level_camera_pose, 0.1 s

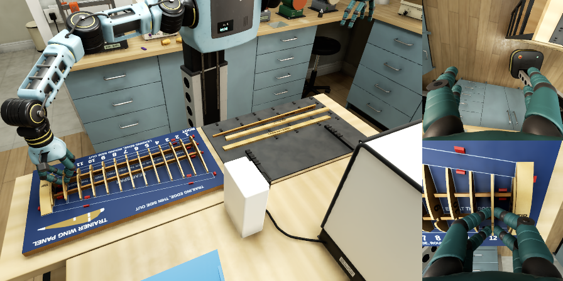R -444 564 508, 0 100 1, -93 0 -38, 0, tips 18 -7 131, 19 7 131, -19 7 131, -19 -7 131. L 597 371 1166, 0 100 0, -83 0 -55, 112, tips 19 66 131, 19 -66 131, -19 -66 131, -19 66 131. Base. Camera 1482, -2 66 75, 100 3 0
R389641377500600501407500462000t500500500i500500500m500500500r500500500 L649593541500600500417500445112t500500500i500500500m500500500r500500500 B500500500

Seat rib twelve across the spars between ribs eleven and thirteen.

R389643377500600501407500462000t500512494i500481490m500482490r500518490 L649593542
